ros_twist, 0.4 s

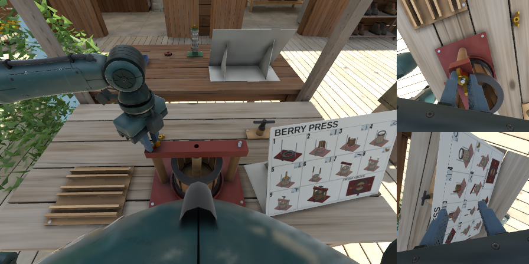R 337 -460 343, 35 0 -94, -77 -57 -28, 52. L 373 123 231, 0 0 -100, 86 -51 0, 18. Base. Head 0 49. Camera 108 0 578, 66 0 -75, 0 -100 0

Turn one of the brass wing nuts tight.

right_twist: {linear: {x: 0.000, y: 0.000, z: 0.000}, angular: {x: 0.00, y: 0.00, z: 0.00}}
right_gripper: {position: 0.052}
left_twist: {linear: {x: 0.000, y: 0.000, z: 0.000}, angular: {x: -0.01, y: 0.00, z: -0.01}}
left_gripper: {position: 0.046}
cmd_vel: {linear: {x: 0.000, y: 0.000}, angular: {z: 0.000}}
head: {pan: 0.00, tilt: 0.00}
